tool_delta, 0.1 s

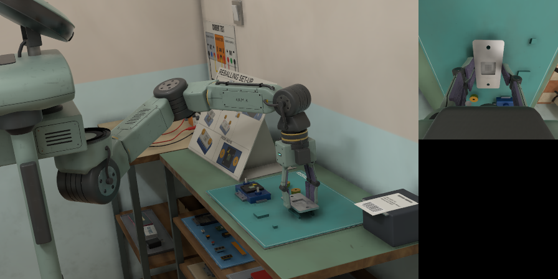R 159 593 1482, 0 100 0, -95 0 -32, 54. Camera 638, -3 27 96, 99 11 0

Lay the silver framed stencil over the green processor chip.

R469510483500500500496
